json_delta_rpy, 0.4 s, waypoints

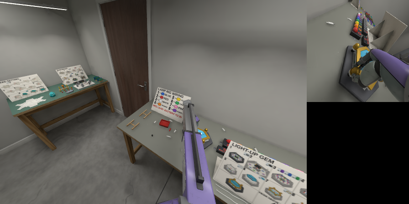R 649 -389 938, 1 -1 -100, -91 -42 -1, 17, tips 16 32 122, 25 64 123, 6 64 123, -8 28 65, -17 31 56. Base. Camera 43 151 1703, 80 -17 -57, -21 -98 0

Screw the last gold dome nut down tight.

{"arm": {"position": {"x": -0.2, "y": 0.1, "z": 0.8}, "rotation": {"roll": 0.2, "pitch": 0.3, "yaw": -4.4}, "grip": 0.02, "thumb": {"thumb_x": 1.8, "thumb_y": 15.1, "thumb_z": -5.3}, "index": {"index_x": -1.6, "index_y": -8.8, "index_z": -2.1}, "middle": {"middle_x": -0.2, "middle_y": -7.5, "middle_z": -2.8}, "ring": {"ring_x": -0.2, "ring_y": 0.1, "ring_z": -1.7}, "little": {"little_x": 0.4, "little_y": 0.0, "little_z": 0.8}}}
